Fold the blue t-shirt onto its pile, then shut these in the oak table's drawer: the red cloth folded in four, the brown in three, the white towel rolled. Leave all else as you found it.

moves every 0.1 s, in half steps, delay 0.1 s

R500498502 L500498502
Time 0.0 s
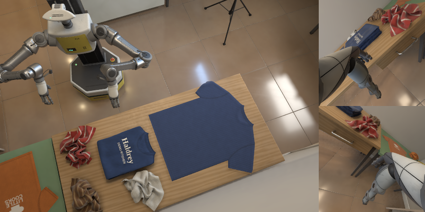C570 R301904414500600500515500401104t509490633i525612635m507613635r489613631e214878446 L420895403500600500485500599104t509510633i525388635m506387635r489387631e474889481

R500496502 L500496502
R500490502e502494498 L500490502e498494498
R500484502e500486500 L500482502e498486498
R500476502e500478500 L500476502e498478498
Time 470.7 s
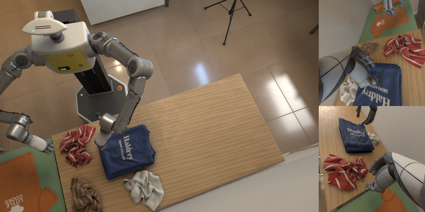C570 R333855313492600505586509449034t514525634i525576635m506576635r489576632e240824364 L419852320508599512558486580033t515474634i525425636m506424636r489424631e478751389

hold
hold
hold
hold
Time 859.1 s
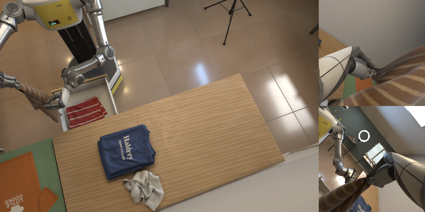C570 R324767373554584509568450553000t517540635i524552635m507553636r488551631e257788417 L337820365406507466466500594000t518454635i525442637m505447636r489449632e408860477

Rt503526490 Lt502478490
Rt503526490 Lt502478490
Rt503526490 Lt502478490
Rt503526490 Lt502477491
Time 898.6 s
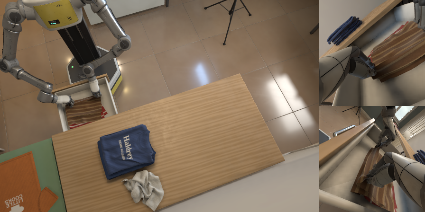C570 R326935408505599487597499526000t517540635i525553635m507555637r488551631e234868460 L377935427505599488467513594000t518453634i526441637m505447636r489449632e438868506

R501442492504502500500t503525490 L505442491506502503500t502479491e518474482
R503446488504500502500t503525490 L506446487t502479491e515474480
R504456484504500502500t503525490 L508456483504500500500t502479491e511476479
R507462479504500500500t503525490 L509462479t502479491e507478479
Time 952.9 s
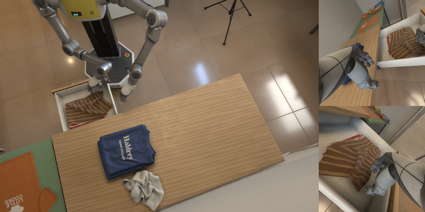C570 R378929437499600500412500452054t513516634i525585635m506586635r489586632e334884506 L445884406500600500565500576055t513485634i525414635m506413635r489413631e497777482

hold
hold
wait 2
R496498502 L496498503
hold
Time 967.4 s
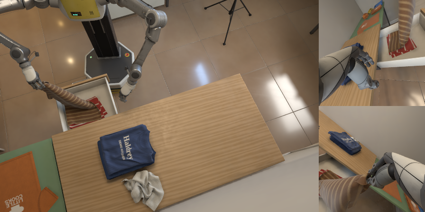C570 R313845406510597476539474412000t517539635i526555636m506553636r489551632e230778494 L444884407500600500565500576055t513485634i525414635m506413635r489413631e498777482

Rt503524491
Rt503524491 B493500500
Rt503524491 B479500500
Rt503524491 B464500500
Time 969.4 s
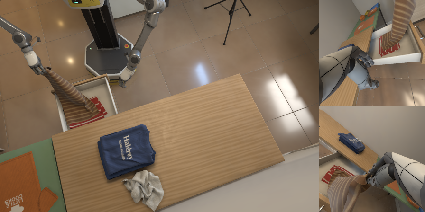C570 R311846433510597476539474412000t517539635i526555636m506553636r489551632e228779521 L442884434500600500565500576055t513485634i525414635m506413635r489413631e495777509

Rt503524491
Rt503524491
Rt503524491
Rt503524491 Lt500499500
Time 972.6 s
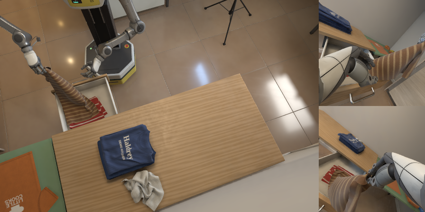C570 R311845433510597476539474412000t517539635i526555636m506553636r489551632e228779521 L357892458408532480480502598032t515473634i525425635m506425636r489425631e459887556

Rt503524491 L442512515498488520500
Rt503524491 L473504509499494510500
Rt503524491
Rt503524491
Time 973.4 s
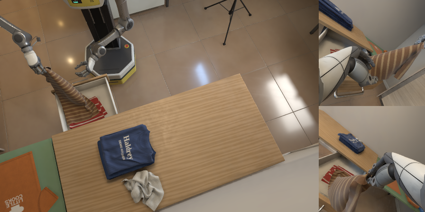C570 R311845433510597476539474412000t517539635i526555636m506553636r489551632e228779520 L348893459406521473473500596032t515473634i525425635m506425636r489425631e435894570

Rt503524491
Rt503524491
Rt503524491
Rt503524491
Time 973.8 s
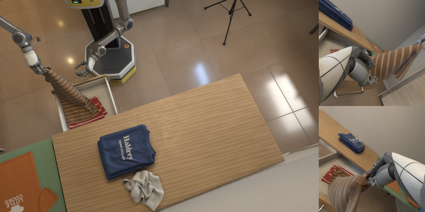C570 R311845433510597476539474412000t517539635i526555636m506553636r489551632e228779520 L348893460406521473473500596032t515473634i525425635m506425636r489425631e435894570

Rt503524491
Rt503524491
Rt503524491
Rt503524491
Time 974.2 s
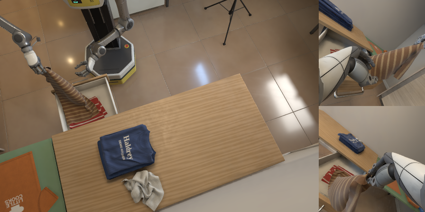C570 R311845433510597476539474412000t517539635i526555636m506553636r489551632e228779520 L348893460406521473473500596032t515473634i525425635m506425636r489425631e435894570

Rt503524491 L480492496500502498500
Rt503524491 L453484488503506494500
Rt503524491 L437478486503508492500e481490439
Rt503524491 L435478484501506490500e479488437
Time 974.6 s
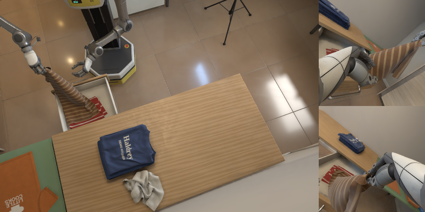C570 R311845434510597476539474412000t517539635i526555636m506553636r489551632e228779520 L341891458406524476475500597032t515473634i525425635m506425636r489425631e433894566

Rt503524491 L435478486501506490500e475488437
Rt503524491 L437478486503508492500e471486438
Rt503524491 L447482488501506494500e467486452
Rt503524491 L459492489
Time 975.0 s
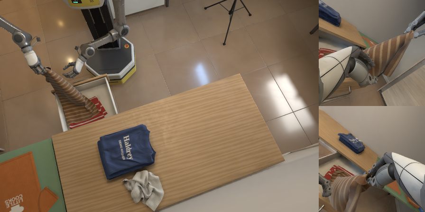C570 R311845433510597476539474412000t517539635i526555636m506553636r489551632e228779520 L326887454406530481481500598032t515473634i525425635m506425636r489425631e428891553

Rt503524491 L467498488
Rt503524491 L469500486e470490478
Rt503524491 L469500488e479488471
Rt503524491 L469500488e481488470
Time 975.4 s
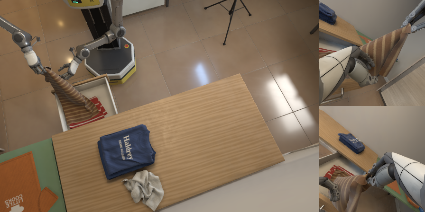C570 R311845434510597476539474412000t517539635i526555636m506553636r489551632e228779520 L318887451407531482481500598032t515473634i525425635m506425636r489425631e421889548

Rt503524491 L469500488e479486469
Rt503524491 L469500488e479486469
Rt503524491 L479500493e484490478
Rt503524491 L492498499e493494489
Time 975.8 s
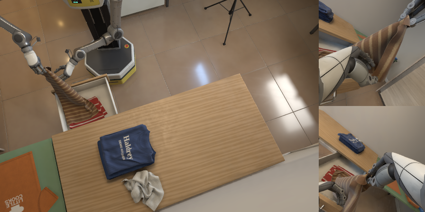C570 R311845433510597476539474412000t517539635i526555636m506553636r489551632e228779520 L311888448407531482481500598032t515473634i525425635m506425636r489425631e417887542

Rt503524491 Le497496496
Rt503524491
Rt503524491
Rt503524491
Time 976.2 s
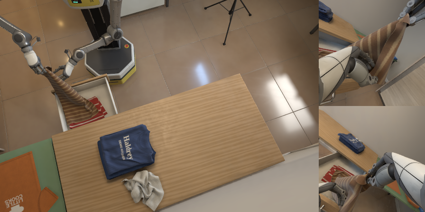C570 R311845434510597476539474412000t517539635i526555636m506553636r489551632e228779520 L311888448407531482481500598032t515473634i525425635m506425636r489425631e416886541

Rt503524491
Rt503524491 L504498500
Rt503524491 L506498501
Rt503524491
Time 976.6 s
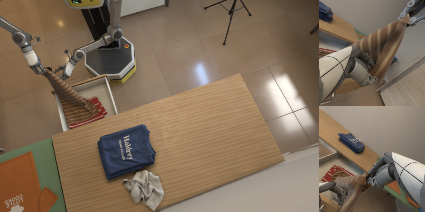C570 R311845433510597476539474412000t517539635i526555636m506553636r489551632e228779520 L311888448407531482481500598032t515473634i525425635m506425636r489425631e416886541

Rt503524491
Rt503524491
Rt503524491
Rt503524491
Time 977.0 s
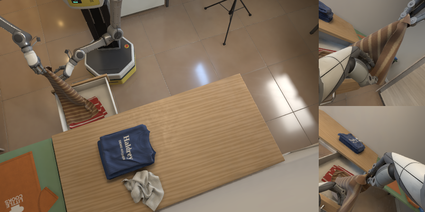C570 R311845433510597476539474412000t517539635i526555636m506553636r489551632e228779520 L311888448407531482481500598032t515473634i525425635m506425636r489425631e417886541

Rt503524491
Rt503524491
Rt503524491
Rt503524491
Rt503524491 L500500502
Rt503524491 L494504499
Rt503524491 L488508497e489494489
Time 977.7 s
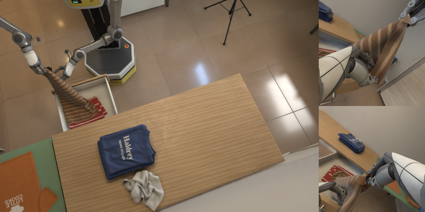C570 R311845433510597476539474412000t517539635i526555636m506553636r489551632e228779520 L311888448407531482481500598032t515473634i525425635m506425636r489425631e416886541

Rt503524491 L486508496e490492485
Rt503524491 L490508497
Rt503524491 L496502500
Rt503524491
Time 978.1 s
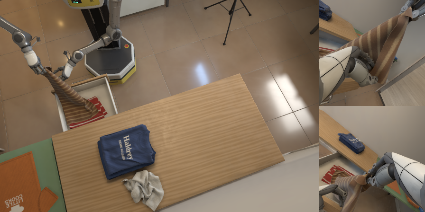C570 R311845433510597476539474412000t517539635i526555636m506553636r489551632e228779520 L308890447407531482481500598032t515473634i525425635m506425636r489425631e414885540

Rt503524491 Lt500498500i500501500m500501500
Rt503524491 Lt501494500i500504500m500505500r500504500
Rt503524491 Li500505500e506496487
Rt503524491 Lt501495500i500505500m500505500r500505500
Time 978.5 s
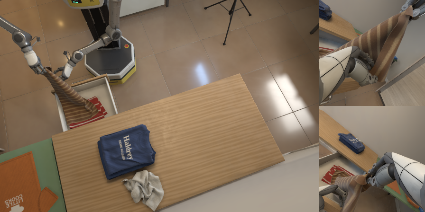C570 R311845433510597476539474412000t517539635i526555636m506553636r489551632e228779520 L308890447407531482481500598026t515470634i525427635m506428636r489427631e414885540

Rt503524491 Lt501496500i500505500m500506500r500505500
Rt503524491 Lt501496500i500505500
Rt503524491 Lt501496500i500505500m500506500r500505500
Rt503524491 Lt501496500i500505500m500506500r500505500
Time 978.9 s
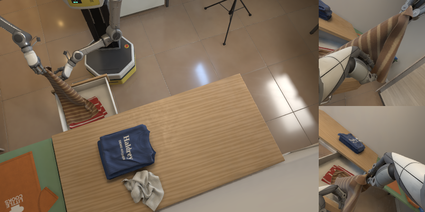C570 R311845433510597476539474412000t517539635i526555636m506553636r489551632e228779520 L308890447407531482481500598014t516464634i525434636m506435636r489432631e415885538

Rt503524491 Lt501496500i500505500m500506500r500505500
Rt503524491 Lt501496500i500505500m500506500r500505500
Rt503524491 Lt501496500i500506500m500506500r500505500
Rt503524491 Lt501496500i500506500m500506500r500505500
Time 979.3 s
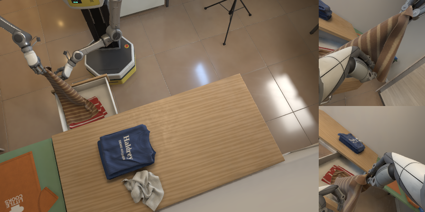C570 R311845433510597476539474412000t517539635i526555636m506553636r489551632e228779520 L308890447407531482481500598003t517460634i525440636m506442636r489439631e415885538

Rt503524491 Lt501496500i500506499m500506499r500505500
Rt503524491 Lt501495500i500507499m500505499r500505500
Rt503524491 Lt501493500r500505500
Rt503524491 Lt501494498i499503499r500505500
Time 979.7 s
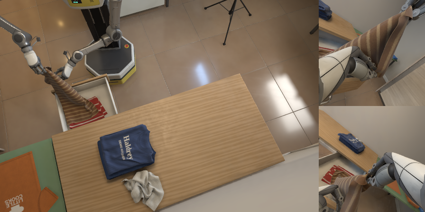C570 R311845433510597476539474412000t517539635i526555636m506553636r489551632e228779520 L308890447407531482481500598000t517459636i526444636m507446637r489445631e415885538

Rt503524491 Lt502484495i497508497m499507497
Rt503524491 Lt503476491i496513495m499509496
Rt503524491 Lt503473489i496515494m499509495
Rt503524491 Lt503474489
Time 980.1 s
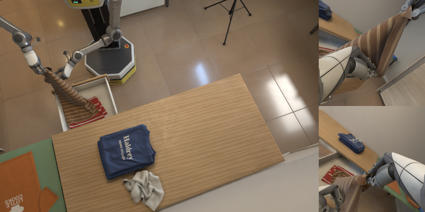C570 R311845433510597476539474412000t517539635i526555636m506553636r489551632e228779520 L308890447407531482481500598000t517458636i525445636m506447636r489449631e415885538

Rt503524491 L500498504t503474489e503496488
Rt503524491 Lt503474490e506494485
Rt503524491 Lt503475490
Rt503524491 L500498504t503475490e503494488
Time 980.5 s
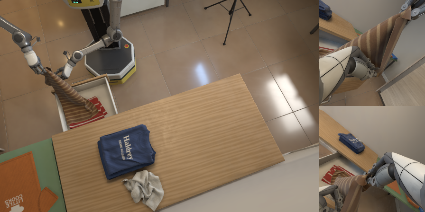C570 R311845433510597476539474412000t517539635i526555636m506553636r489551632e228779520 L308891447407531481481500598000t517457635i523444636m506449635r489449631e416885537

Rt503524491 Lt503475490e506494487
Rt503524491 Lt503475490
Rt503524491 L502500502t503475490e505494489
Rt503524491 Lt503475490e508494485
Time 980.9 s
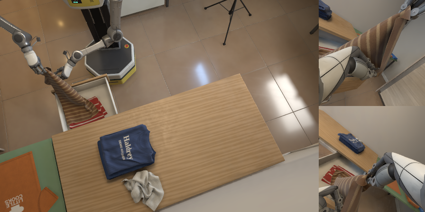C570 R311845433510597476539474412000t517539635i526555636m506553636r489551632e228779520 L307891447407531482481500598000t517457635i523444636m506449635r489449631e417884535

Rt503524491 L502498504t503475490
Rt503524491 Lt503475490
Rt503524491 Lt503475490
Rt503524491 L500498502t503475490
Rt503524491 Lt503475490
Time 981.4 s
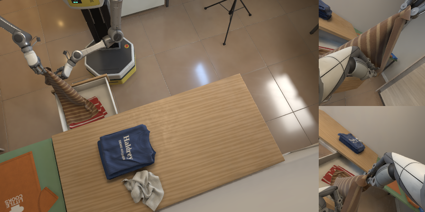C570 R311845433510597476539474412000t517539635i526555636m506553636r489551632e228779520 L307891447407531482481500598000t517457635i523444636m506449635r489449631e418883534

Rt503524491 Lt503475490
Rt503524491 Lt503475490
Rt503524491 Lt503475490
Rt503524491 Lt503475490
Rt503524491 Lt503475490
R502494500t503524491 L508492501500500498500t503475490
R505480495t503524491 L526476499499498490500t503475490e541480459
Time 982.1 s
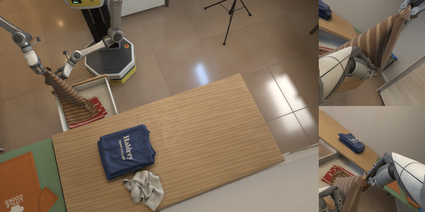C570 R311845433510597476539474412000t517539635i526555636m506553636r489551632e228779520 L307891447407531482481500598000t517457635i523444636m506449635r489449631e418883534

R509468491498500500500t503524491 L540460499498498482500t503475490
R511462489t503524491 L548456500499498478500t503475490
R509462489496498500500t503524491 L548454500499496478500t503475490
R509462489t503524491 L544452499499496478500t503475490
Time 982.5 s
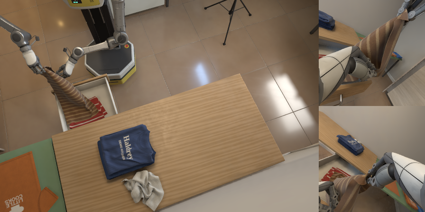C570 R312839431511596475540473412000t517539635i526555636m506553636r489551632e229776520 L316883447412543479479504598000t517457635i523444636m506449635r489449631e430878524

R507464489t503524491 L542450499499498476500t503475490e541456446
R510464487498500502500t503524491 L545448497499498476500t503475490e539452446
R510464487t503524491 L547446496499498478500t503475490e534452452
R510464487498500500500t503524491 L545444493499498478500t503475490e528450453
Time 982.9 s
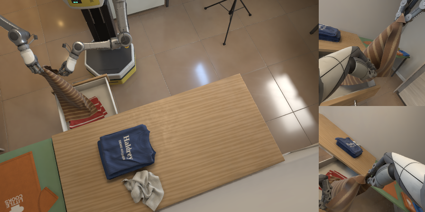C570 R314832427511596474540472413000t517539635i526555636m506553636r489551632e231773519 L326874446421557477477509597000t517457635i523444636m506449635r489449631e439870514

R509462489496500500500t503524491 L543442493497496477500t503475490e524448452
R509462489t503524491 L541442495497496477500t503475490
R507464489498498500500t503524491 L541440495499498476500t503475490
R510464487498498500500t503524491 L541438491499498476500t503475490
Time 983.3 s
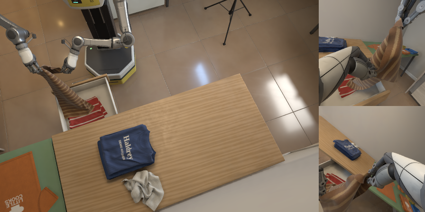C570 R315824424511595472541470414000t517539635i526555636m506553636r489551632e232770518 L336862444432569473477514596000t517457635i523444636m506450635r489449631e445860505

R510464487496500502500t503524491 L539436491499496478500t503475490e513438459
R511464489t503524491 L539436491499496478500t503475490e511436459
R511464489498498500500t503524491 L539436491499496478500t503475490e508436463
R509462489498498500500t503524491 L538434488499496478500t503475490
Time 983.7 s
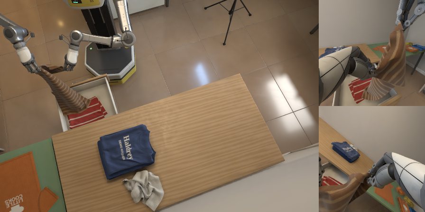C570 R317817421511595471541469414000t517539635i526555636m506553636r489551632e234767516 L345849441446579471477519595000t517457635i523444636m506450635r489449631e448847496

R507462489496500500500t503524491 L536432488499498478500t503475490
R509464489t503524491 L534432488499498476500t503475490
R510464487t503524491 L534430486499496476500t503475490e502430470
R510462487498498500500t503524491 L534430486499496478500t503475490e501426472
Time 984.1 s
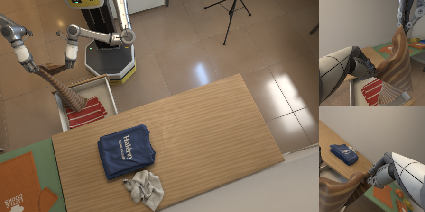C570 R319809417512594469542467415000t517539635i526555636m506553636r489551632e236764515 L353835438461587469478524595000t517457635i523444636m506450634r489449631e449833490

R511464489496498500500t503524491e515482490 L532428486499496478500t503475490e499428476
R511462489t503524491 L532428486499496478500t503475490e496430479
R509462489498500502500t503524491 L530428485499496478500t503475490e496428481
R509464489498500502500t503524491 L526428483499496478500t503475490
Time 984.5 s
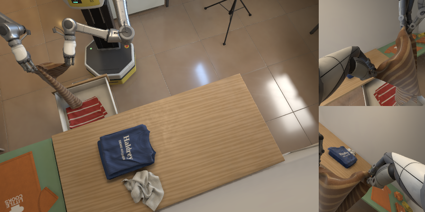C570 R320802414512594468542466416000t517539635i526555636m506553636r489551632e239759514 L360820434477592467480528594000t517457635i523444636m506450634r489449631e449818484

R510464487496500500500t503524491 L524424481499496478500t503475490
R509462489t503524491 L524424481497496477500t503475490
R509464489t503524491 L524426481496498479500t503475490
R511464489498498500500t503524491e512494487 L522424481498498480500t503475490e490424497
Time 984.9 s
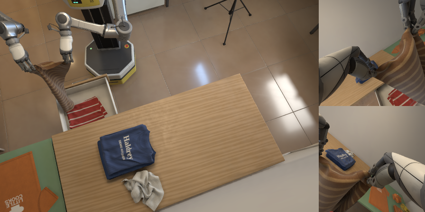C570 R322794411512593466542464417000t517539635i526555636m506553636r489551632e241757512 L366804429493594466483533593000t517457635i523444636m506450634r489449631e447802481

R511464489496498502500t503524491e518484488 L520422480499496478500t503475490e494404499
R509464489t503524491 L519424478497496477500t503475490e497388508
R507466491498500500500t503524491 L516432482498498482500t503475490e497400512
R506482497t503524491 L511458493499498490500t503475490e501442510
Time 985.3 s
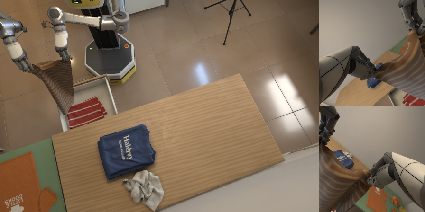C570 R324787407512593465543463418000t517539635i526555636m506553637r489551632e244753511 L371788424510593465486536592000t517457635i523444636m506450634r489449631e446781482

R504492500t503524491 Lt503475490
Rt503524491 Lt503475490
Rt503524491 Lt503475490
Rt503524491 Lt503475490
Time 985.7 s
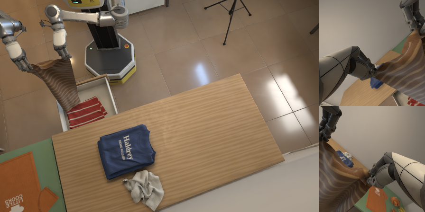C570 R324785407512593465543463418000t517539635i526555636m506553637r489551632e245752510 L372785423513593465487536592000t517457635i523444636m506450634r489449631e446773483

Rt503524491 Lt503475490
R503498506t503524491 L503498504t503475490
Rt503524491 Lt503475490
Rt503524491 Lt503475490
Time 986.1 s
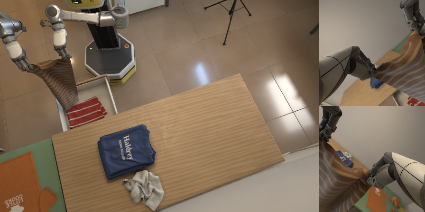C570 R324785407512593465543463418000t517539635i526555636m506553637r489551632e245752510 L372785423513593465487537592000t517457635i523444636m506450634r489449631e446774483

Rt503524491 Lt503475490
Rt503524491 Lt503475490
Rt503524491 Lt503475490
Rt503524491 Lt503475490
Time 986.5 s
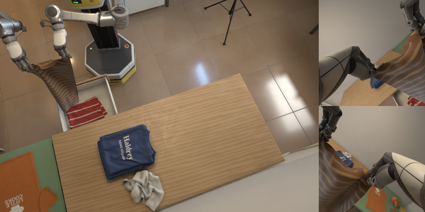C570 R324785407512593465543463418000t517539635i526555636m506553636r489551632e245752510 L372785423513593465487537592000t517457635i523444636m506450634r489449631e446774483

Rt503524491 Lt503475490
Rt503524491 Lt503475490
Rt503524491 Lt503475490
Rt503524491 Lt503475490
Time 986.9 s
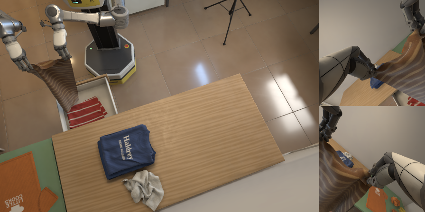C570 R324785407512593465543463418000t517539635i526555636m506553637r489551632e245752510 L372785423513593465487537592000t517457635i523444636m506450634r489449631e446774483

Rt503524491 Lt503475490
Rt503524491 Lt503475490
Rt503524491 Lt503475490
Rt503524491 Lt503475490
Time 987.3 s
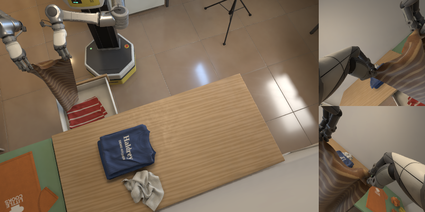C570 R324785407512593465543463418000t517539635i526555636m506553637r489551632e245752510 L372785423513593465487537592000t517457635i523444636m506450634r489449631e446774483

Rt503524491 Lt503475490
Rt503524491 Lt503475490
Rt503524491 Lt503475490
Rt503524491 Lt503475490
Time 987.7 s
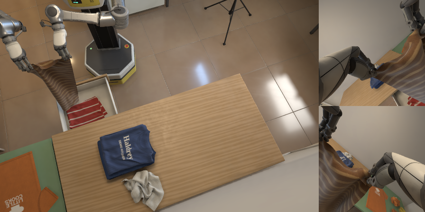C570 R324785407512593465543463418000t517539635i526555636m506553636r489551632e245752510 L372785423513593465487537592000t517457635i523444636m506450634r489449631e446774483

Rt503524491 Lt503475490
Rt503524491 Lt503475490
Rt503524491 Lt503475490
Rt503524491 Lt503475490
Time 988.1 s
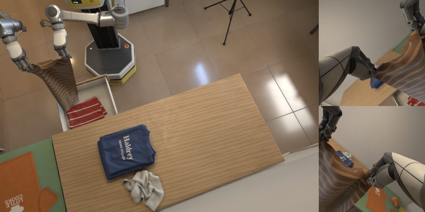C570 R324785407512593465543463418000t517539635i526555636m506553636r489551632e245752510 L372785423513593465487537592000t517457635i523444636m506450634r489449631e446774483

Rt503524491 Lt503475490
Rt503524491 Lt503475490
Rt503524491 Lt503475490
Rt503524491 Lt503475490
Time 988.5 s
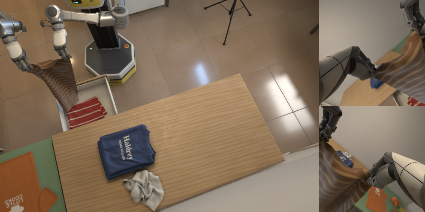C570 R324785407512593465543463418000t517539635i526555636m506553636r489551632e245752510 L372785423513593465487537592000t517457635i523444636m506450634r489449631e446774483

Rt503524491 Lt503475490
Rt503524491 Lt503475490
Rt503524491 Lt503475490
Rt503524491 Lt503475490
Rt503524491 Lt503475490
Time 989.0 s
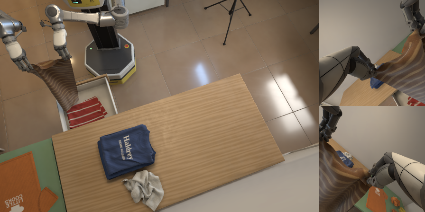C570 R324785407512593465543463418000t517539635i526555636m506553636r489551632e245752510 L372785423513593465487537592000t517457635i523444636m506450634r489449631e446774483

Rt503524491 Lt503475490
Rt503524491 Lt503475490
Rt503524491 Lt503475490
Rt503524491 L503498504t503475490
R502496502t503524491 L507498505t503475490
R500496502t503524491 L513498506t503475490
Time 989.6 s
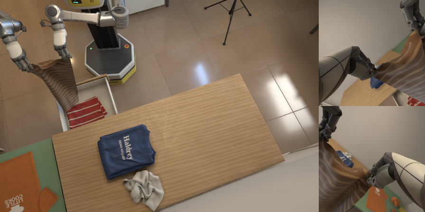C570 R324785407512593465543463418000t517539635i526555636m506553636r489551632e245752510 L372785423513593465487537592000t517457635i523444636m506450634r489449631e446774483

R498498502t503524491 L515498508t503475490
R498498502t503524491 L513498508t503475490
R498498502t503524491 L513498508t503475490e512496503
R498498502t503524491 L513498508t503475490e515488506
